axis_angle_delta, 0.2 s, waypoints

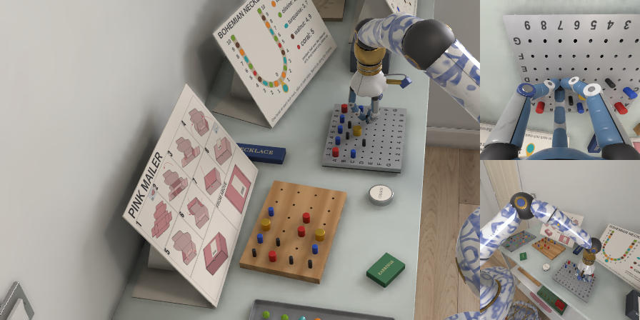R 320 -455 863, -1 -1 -100, 74 67 -1, 3, tips 0 -9 146, 8 5 146, -10 5 146. Camera 641 924 2017, 1 -74 -67, -99 7 -10

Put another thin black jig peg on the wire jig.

position: 0.0 0.0 -0.5; gripper: 0.0; thumb: 0.0 1.0 -0.5; index: -1.3 -0.7 -0.8; middle: 1.3 -0.7 -0.8
